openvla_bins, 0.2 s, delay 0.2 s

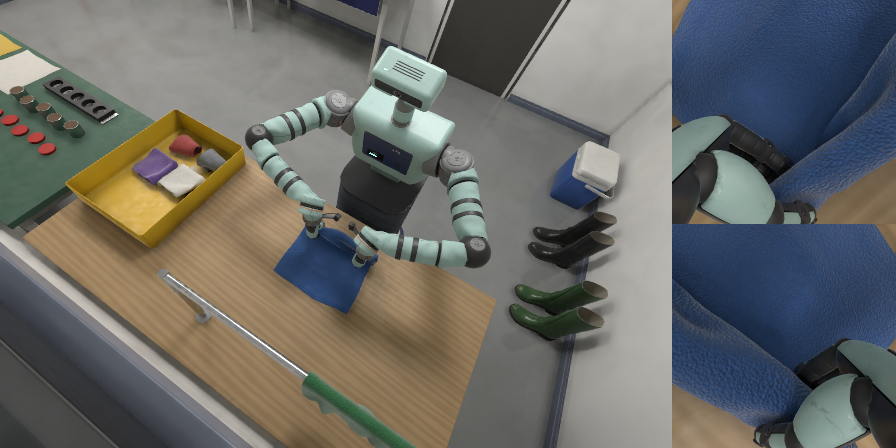R -54 16 1136, 30 -10 95, -46 86 24, 11, tips 12 26 105, 18 49 106, 4 50 105. L 97 107 1098, 31 -11 95, 45 -86 -25, 14, tips 13 -23 105, 18 -49 106, 3 -50 105. Base. Camera 1832, 10 -52 -85

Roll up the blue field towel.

127 129 128 145 138 124 0 128 128 128 128 128 128 128 128 128 127 130 128 145 138 124 0 128 128 128 128 128 128 128 128 128 128 128 128
